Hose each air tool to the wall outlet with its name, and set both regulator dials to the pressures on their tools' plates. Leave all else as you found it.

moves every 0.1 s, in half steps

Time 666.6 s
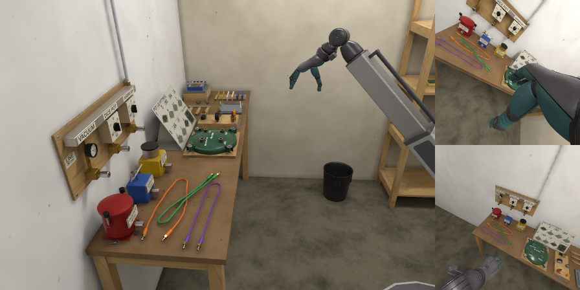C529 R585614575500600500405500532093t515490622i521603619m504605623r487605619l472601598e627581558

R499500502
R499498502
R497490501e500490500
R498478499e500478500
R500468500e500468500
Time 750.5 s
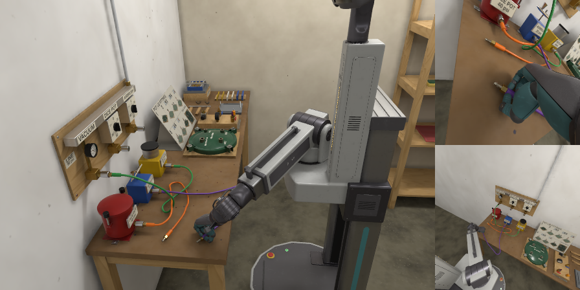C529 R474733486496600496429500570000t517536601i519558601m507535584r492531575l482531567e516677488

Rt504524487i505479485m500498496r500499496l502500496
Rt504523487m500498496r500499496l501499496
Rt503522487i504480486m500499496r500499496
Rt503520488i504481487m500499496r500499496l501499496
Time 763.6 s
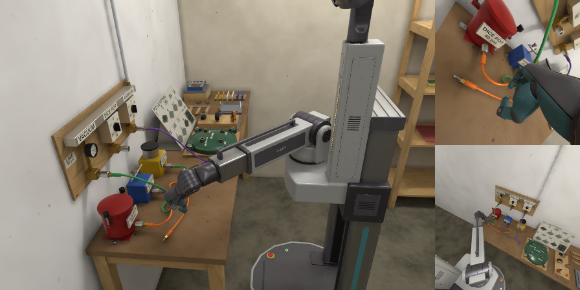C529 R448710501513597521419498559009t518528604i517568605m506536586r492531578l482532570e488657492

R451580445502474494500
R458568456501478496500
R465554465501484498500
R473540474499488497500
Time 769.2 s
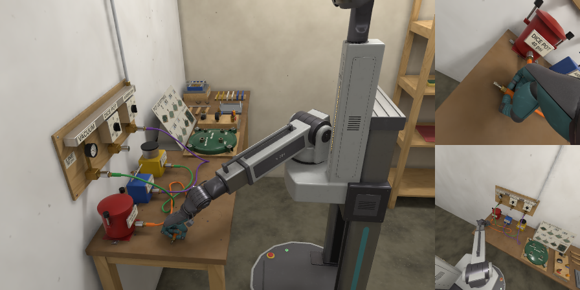C529 R445733488498600495402500522000t517534604i519561604m506536587r492531578l482532571e494677501

Rt503517490i504483489m500498496r500499496l501499497
Rt504524484i506478482m500498496l502499496
Rt503522486i504480484m500498496r500499496l502499496
Ri505480485m500498496r500499496l502500496
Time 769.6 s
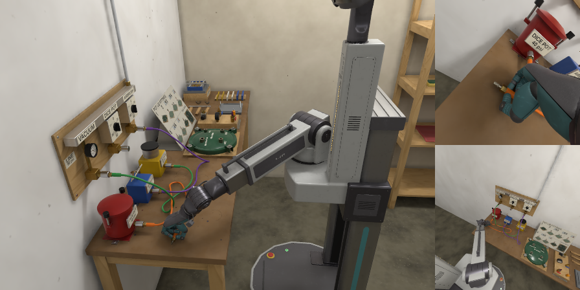C529 R445733488499600495402500522000t518536602i519558602m506534583r492530575l483531567e494677501

Rt503521488i505481487m500498496r500499496l501499496
Rt503519489i504482488m500499496r500499496l501499496
Rt503518490i504483489m500499496r500499496l501499496
Rt502516491i503484490m500499496r500499496
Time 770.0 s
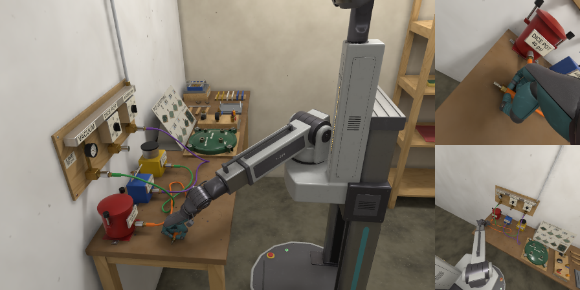C529 R445733488499600495402500522000t518537603i519559603m507533578r492529571l484530561e494677501

R497502501t502514492i503486491m500499496r500499496
R497490501500502500500t502513493i503487492m500499496r500499496l500501498
R499476504t502512493m500500496r500499496
R502466507500504500500t501511493i502488493r500500496
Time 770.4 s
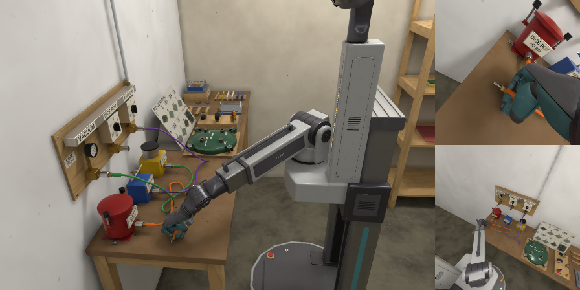C529 R445731488498600495403500523000t518537603i519559603m507532573r492528567l484530558e494675500

R506460513500510500500m500501498l500501499
R515448524499518502500t501510494i501489494m500501498
R524436535501528503500t502509495r499501498
R530420550501536503500i496491494r499501498
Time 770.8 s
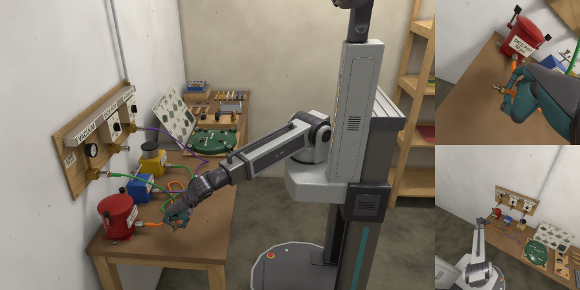C529 R448719492497600495407498536000t516537603i519559604m507533570r492528565l483531557e498666502

R530412561501542503500t503508496i501491495
R522410573503546503500t502507495r500500498
R512414582504546501500i501492495
R502420587504546501500t501506496
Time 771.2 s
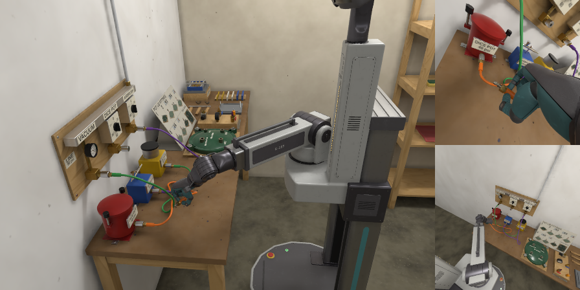C529 R454701507493600498423496563000t518536604i519560604m507533570r492529564l483531556e502652506

R495422591504546501500
R483428594506546502500t501508496i502491495
R473432594506548502500t501509495i502490494
R454438588506548502500
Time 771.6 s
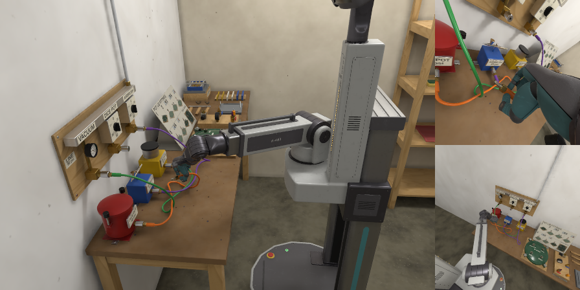C529 R451685526492600503449493586000t518536604i519559604m507533570r492529564l483531556e495639514

R434448583506548502500
R415458577506548500500
R405466569506546500500
R402472564506544500500
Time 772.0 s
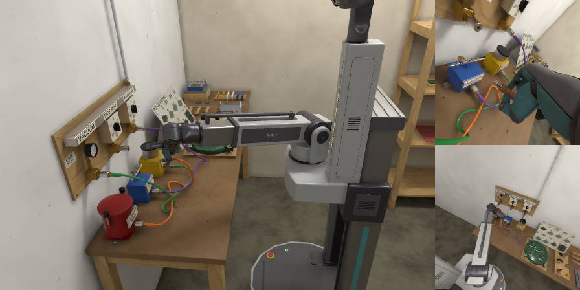C529 R435675543493599509482490598000t518536604i519559604m507533570r492529564l483531556e471632519

R409478558504540501500
R421482545504532501500
R436486533504522501500
R443492525502516501500
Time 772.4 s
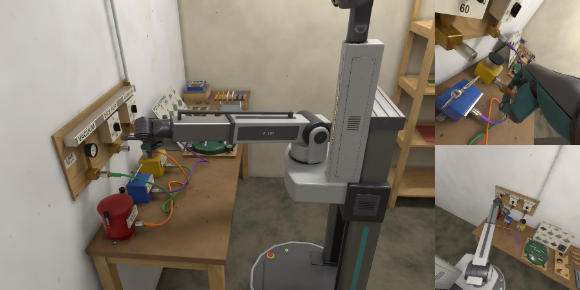C529 R419671553496599513506487599000t518536604i519559604m507533570r492529564l483531556e447628524

R443496519502512501500
R447498512502510501500
R460498507500506500500
R477500505500502500500
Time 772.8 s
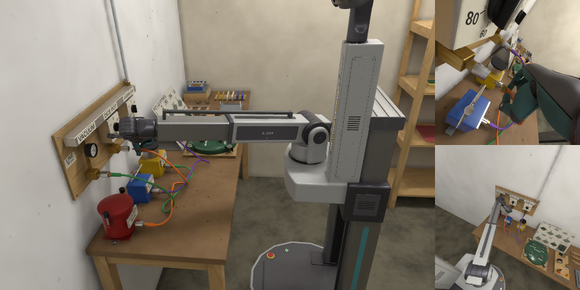C529 R408670555497599514514486598000t518536604i519559604m507533570r492529564l483531556e434628526

R492500504
hold
hold
hold
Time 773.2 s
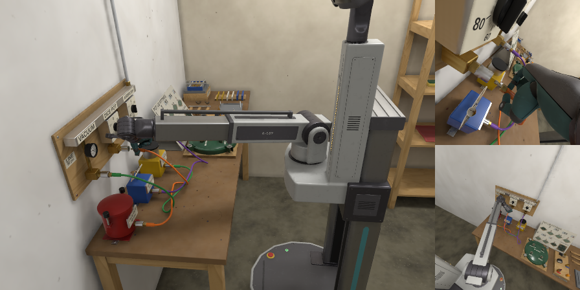C529 R407670556497599515514486598000t518536604i519559604m507533570r492529564l483531556e433628526

hold
hold
hold
hold
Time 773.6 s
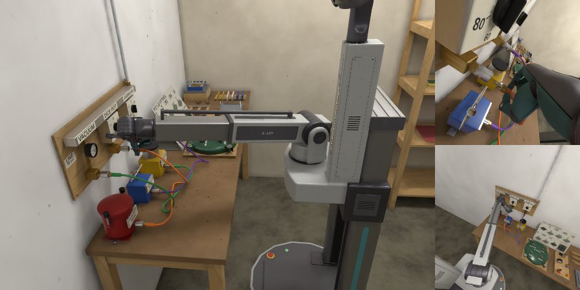C529 R407670555496599515514486598000t518536604i519559604m507533570r492529564l483531556e433628526

hold
R494498504498500493500
R492496506498500487500
R492494506499498485500
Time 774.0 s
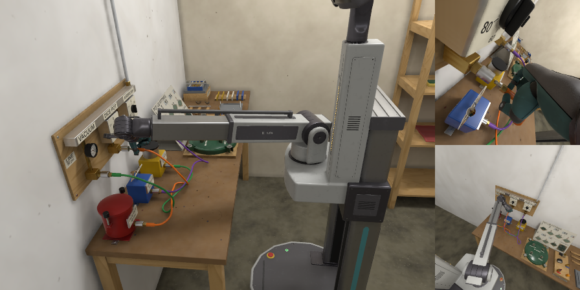C529 R406670556502599514513486598000t518536604i519559604m507533570r492529564l483531556e430627526

R492496504498498487500
hold
R499500504
Rt499509495i502489493
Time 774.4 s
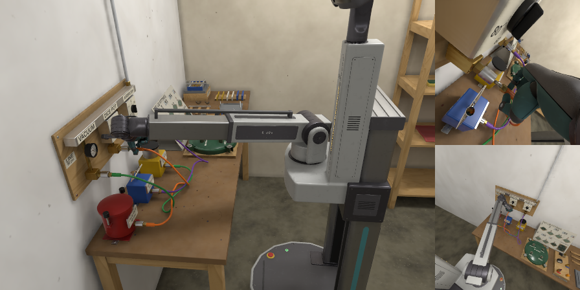C529 R406670556507599513511486598000t518536604i519559604m507533570r492529564l483531556e427627527

hold
hold
hold
hold
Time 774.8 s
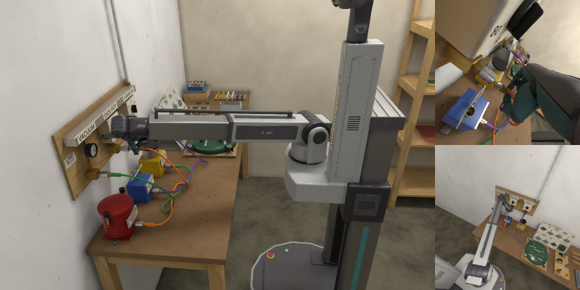C529 R406670556507599513511486598000t517536603i519559604m507533570r492529564l483531556e427627527

R497498503
R496496505
R494498504
R494500504
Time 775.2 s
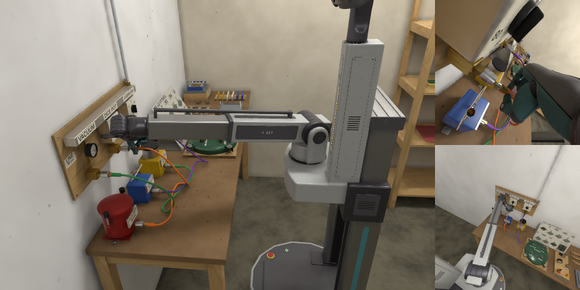C529 R405669556507599513511486598000t517536604i519559604m507533570r492529564l483531556e427627527

R494500504
R494498504
hold
hold
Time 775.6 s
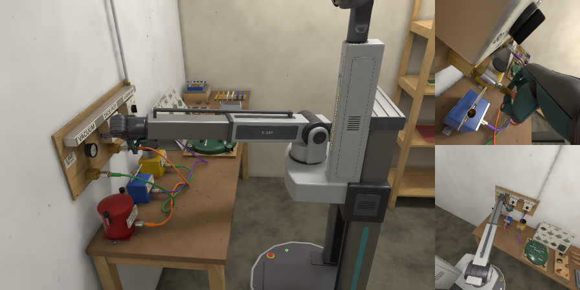C529 R404669557507599513511486598000t516536603i519559604m507533570r492529564l483531556e426627527

hold
R500500500500502500500t503509495
R504500499499504502500
R504500501501508504500
R502500501500510506500
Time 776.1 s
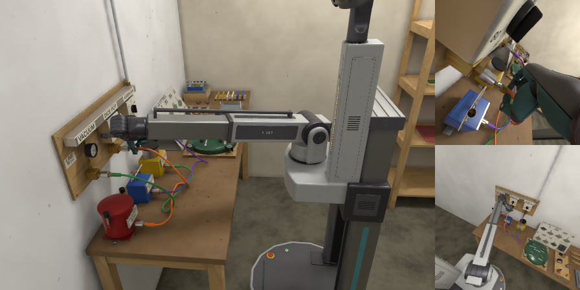C529 R405669556505599513515486598000t517536604i519559604m507533570r492529564l483531556e426627527

R500502500501510504500
R499500502500510500500
hold
hold
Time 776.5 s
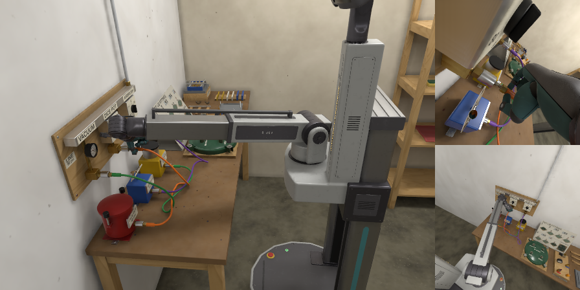C529 R405669556504599513521486597000t517536604i519559604m507533570r492529564l483531556e425627527

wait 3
R499500502
hold
R503500503499498504500
R506500502500496506500
R504498501500496500500
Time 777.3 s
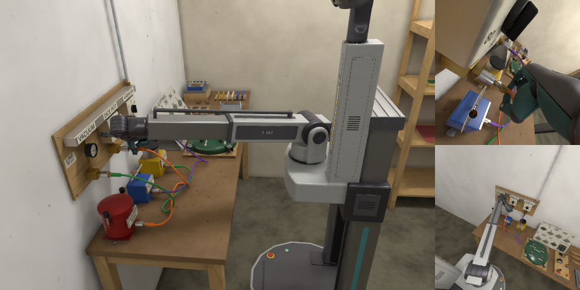C529 R405670556502599513520487597000t517536604i519559604m507533570r492529564l483531556e427627527

R499498502499496491500
R499500504499498491500
hold
hold
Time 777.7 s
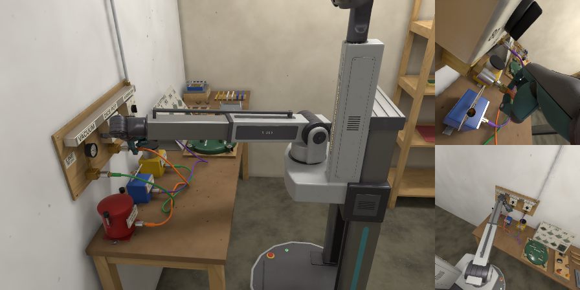C529 R406670556506599513518487597000t517536604i519559604m507533570r492529564l483531556e426627527

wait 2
R497498503
hold
R495498503
R495498503
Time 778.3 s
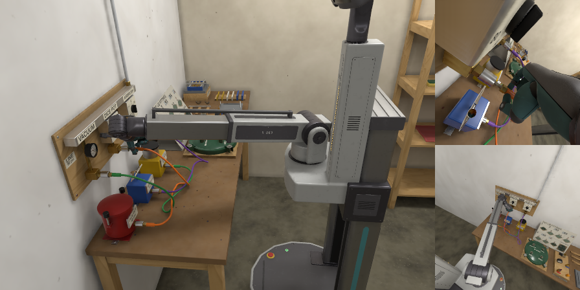C529 R405669556506599513518487597000t517536604i519559604m507533570r492529564l483531556e425627527

R494500504
R494500504
hold
hold
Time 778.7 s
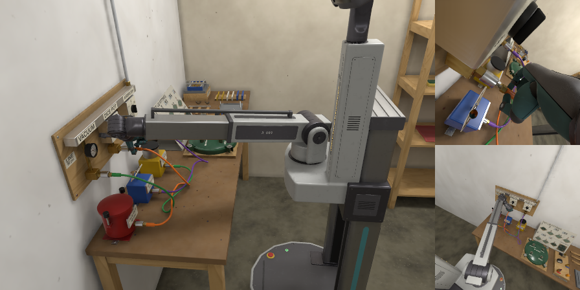C529 R404669556506599513518487597000t517536604i519559604m507533570r492529564l483531556e424627527

hold
hold
hold
hold
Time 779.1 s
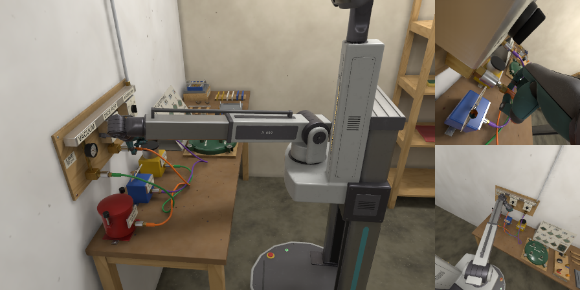C529 R404669556506599513518487597000t517536604i519559604m507533570r492529564l483531556e424627527

hold
hold
R497500503
R492500504t502512493i503487492l501500501
R491500503t503520487i505481485m500500502r500501500l501500502
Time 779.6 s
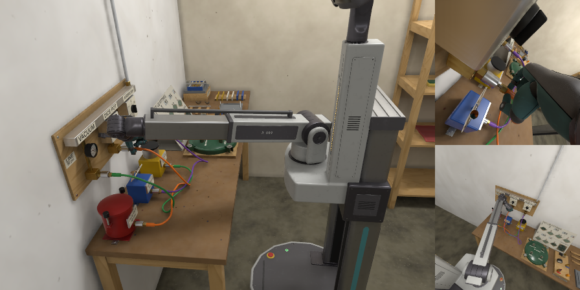C529 R403669556506599513518487597000t517536604i519559604m507533570r492529564l483531556e423627527

R489500501t504524482i506477480m500500501
R487500502r500500499l501500501
R485502501t504525482i506476480m500500499
R483502501
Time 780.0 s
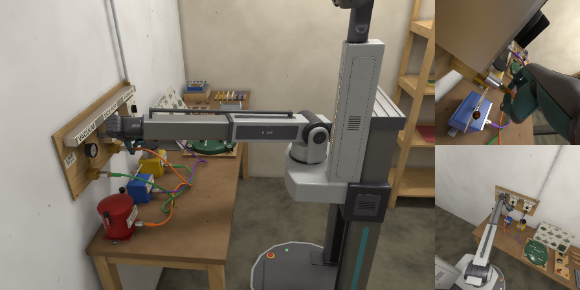C529 R402670556506599513518487597000t517537603i519559604m507533571r492529565l483531557e422627527

R484500499
R484500499
R482502498
R479502499i507475478
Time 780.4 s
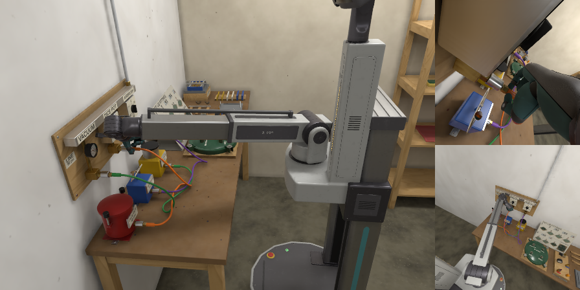C529 R401669556506599512519487597000t515538603i519560605m507533570r492529564l483531557e420627527

R477502499
R475502498
R473502497
R471500499
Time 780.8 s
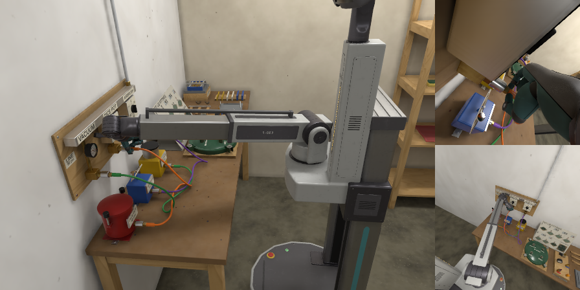C529 R399670556506599512519487597000t513539603i518561605m507533570r492529564l483531557e418627527

R476500496
R476500496
R476500496501496498500
hold
hold
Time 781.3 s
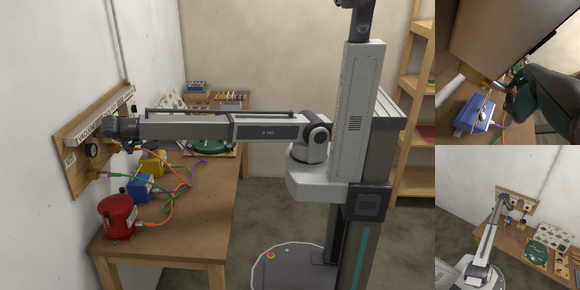C529 R398670556505599513520487597000t513540603i518562606m507533570r492529564l483531557e417627527

R484500499
R490502499
R496502501
R502502501
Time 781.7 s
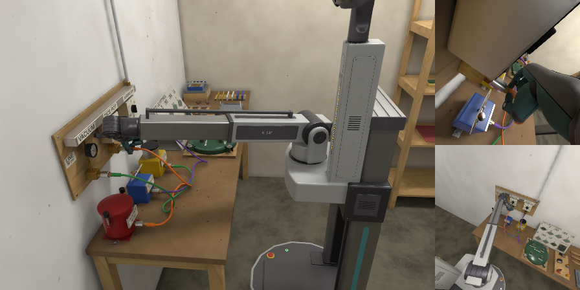C529 R399670556505599513519487597000t514540602i518561605m507533570r492529564l483531557e418627527

R502502501
R503502499
R503502499
hold
hold
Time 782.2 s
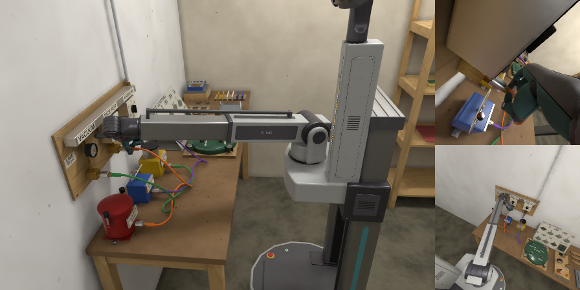C529 R399670556506599513518486597000t515540602i518561605m507533570r492529564l483531557e419627527

R500502500t503512492i503485490r500500499
R496502501t499500500i500501500r500500501
Rt500499500r499500500
R493502502r500500499
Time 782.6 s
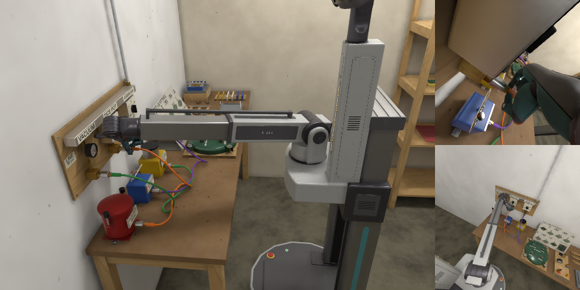C529 R399670556506599513518486597000t515538603i518564606m507533570r492529565l483531557e419627527

R497502503t501499501i499500500r500500499
R499502502t501499501
R502500501t500496500i499502500
Rt500496500i500503500
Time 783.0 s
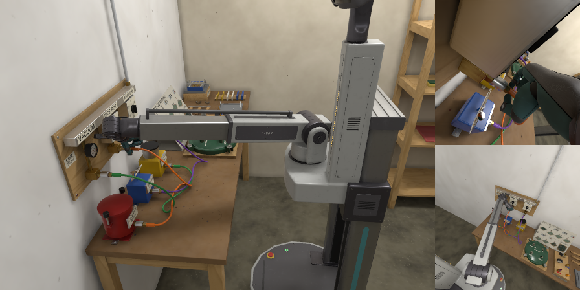C529 R399670556506599513518486597000t515536603i518565606m507533570r493529565l483531557e419627527

Rt500497500
Rt500499500
Rt501498500i500499499m500501508r499501504l499500506
Ri500498499m500502509r499501506l499500505
Rt502498501m500502509l499501509
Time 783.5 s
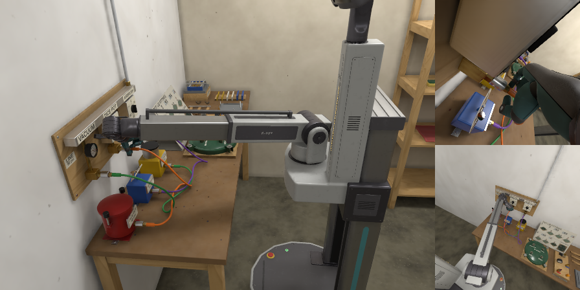C529 R399670556506599513518486597002t516533603i518566605m507533576r492529569l482531561e419627527

R501500504t501498501m500501504l500500504
Rm500501503r500501503l500501503
Rm500501503r500501503l500501502
hold
Rm499501503r499501503l500501503
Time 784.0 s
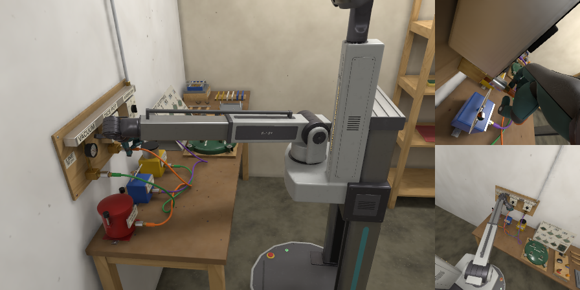C529 R399670556506599513518486597004t517531604i518565605m507535582r492531574l482532566e419627527

R506490502501500503500m499501503r499501503
R516474501502500507500t501500500l500500504
R523462499501498515500m500501503r500500502
R525454500500496525500
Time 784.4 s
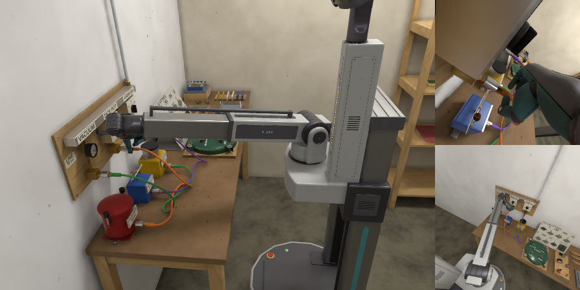C529 R402665556500599514518486597005t518531604i518565605m506536585r491532578l482532569e425623526

R516456501502494539500
R506462502503492554500m500500501
R499468504504492563500i500499500
R494470504503492566500
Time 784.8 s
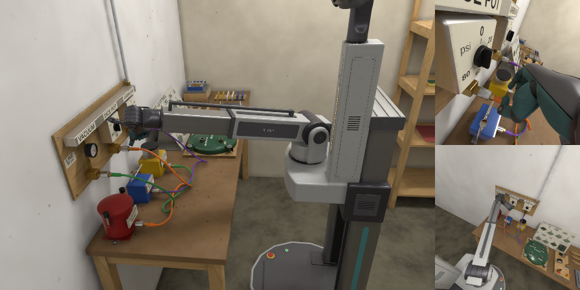C529 R402657556464592515517490598005t518531604i518565605m506536586r491531578l482532570e443619526

R492474506502492568500
R492476506500494568500
R492478506500494568500
R489478507501496566500
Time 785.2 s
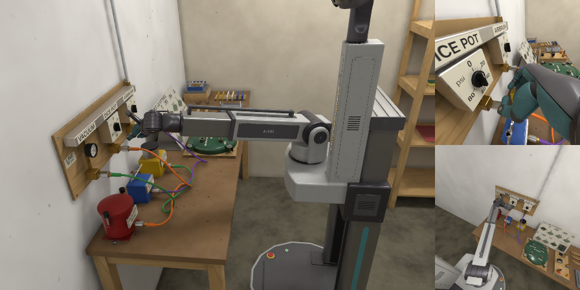C529 R399650556424563514515497599004t518531604i518565605m506536586r491531578l482532570e459626528

R485482506502496558500
R477486505502498545500
R470494507501500530500
R466498508499500515500
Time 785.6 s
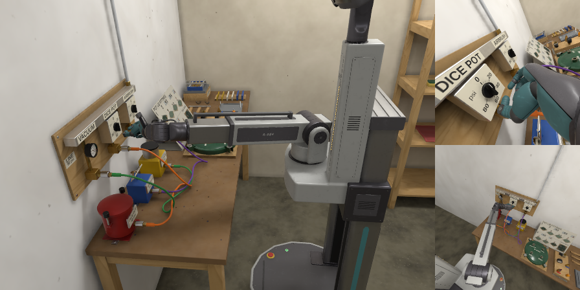C529 R394646557407533513514500599004t518531604i518565605m506536586r491531578l482532570e462635529

R466500508
R470500509
R477500507t500503500i501497499
R485500506t500505500i501495499
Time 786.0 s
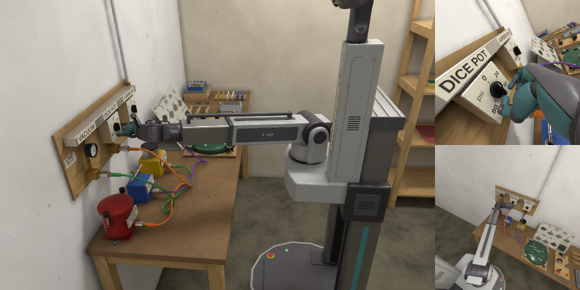C529 R388646558406532513514501599004t518531604i518564605m506536586r491531578l482532570e456635529

R492500504
Ri500496499
Ri500496499
Rt500502500i501496499
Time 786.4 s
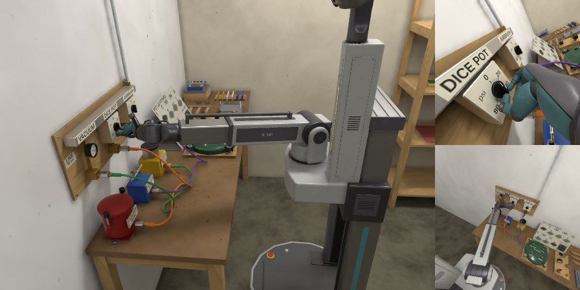C529 R387646558406532513514501599000t518536604i519558604m506536586r491531578l482532570e455635529

Rt500502500i501496499
Rt500503500i500501500
R499500502496500501500t500503498i500496498r500500499
R499500502489500503500t502513491i503487491m500499497r500499496l501500498
R498498499475500504500t503521483i505479482m500498496l502499496
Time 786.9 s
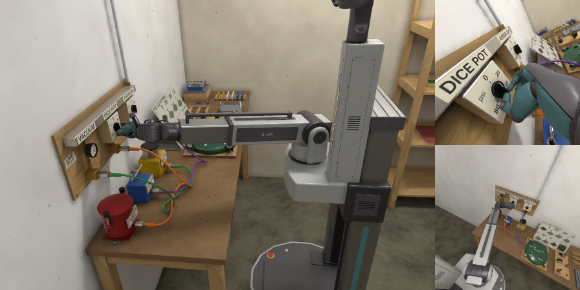C529 R387646558406531512514505599000t518538603i519556603m506536586r491531578l482532570e455635530

R499498497458500505500t504523481i506478480m500498496r500499496
R499496496443500506500t504524481m500498496r500499496l502500496
R498496493428498507500m500498496r500499496l502500496
R496494492414500511500t505524480i506478480m500499496r500499496
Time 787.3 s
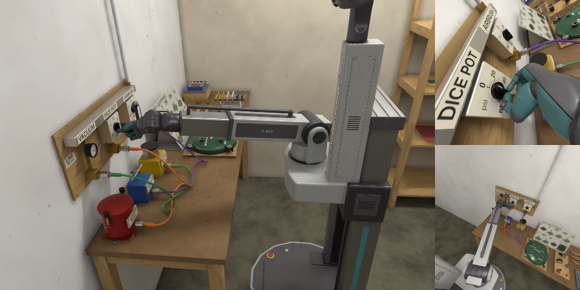C529 R387645557404528499512544589000t516539604i519556603m506533581r491530573l483531564e456626535

R496492492405500512500m500499496r500499496l501499496
R496490494399500512500m500499496r500499496l500499496
R497488497392498512500t506524479m500499496r500499496
R498486499392498514500m500499496r500499496l500500498
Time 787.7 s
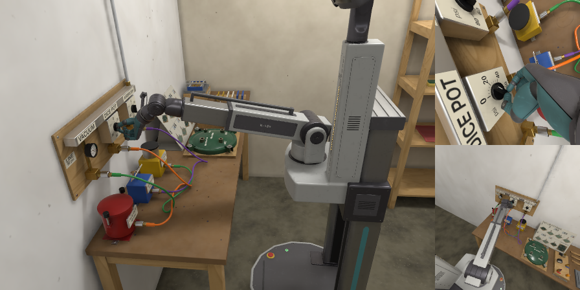C529 R386643554402511484505594535000t516539604i519556603m507532576r492529569l484530559e459618550

R497484503394500513500m500499496r500500496l500501498
R498486506401500511500
R499488510408500511500m500500497r500500496
R498490512420500511500
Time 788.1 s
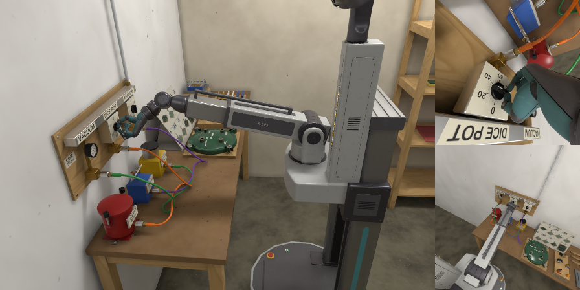C529 R386639553402489484495593463000t516539604i519556603m507531572r492529566l483531557e462623567

R499492515434500509500
R499496515451500507500m500501498r500500497
R500498513467500504500
R498500512482500502500
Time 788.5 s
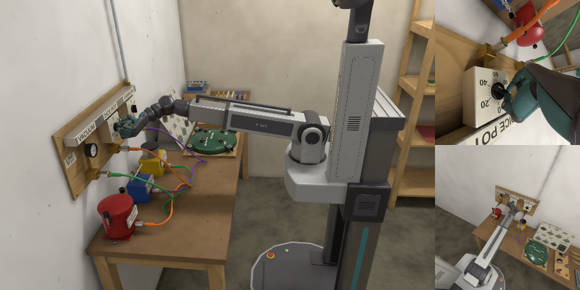C529 R386638554403478491490572431000t516540604i519556604m507532570r492528564l483531556e463630573

hold
hold
R498502512500500500500
hold
hold
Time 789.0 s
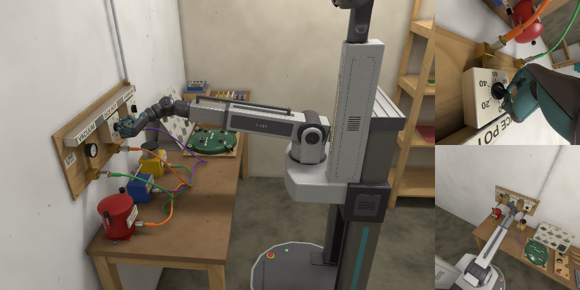C529 R387637554403477492490569428000t516540604i519556604m507532569r492528564l483531556e463631573

hold
R501502511t503514490i503487491r500500499
R505502510t500499500i500499500r500500501l501500500
R514502509i500501500r499500500l500500499
R525504508503500499500r500500499l499500500
R537502510513500498500t500498501i500500499r500500499l500500501
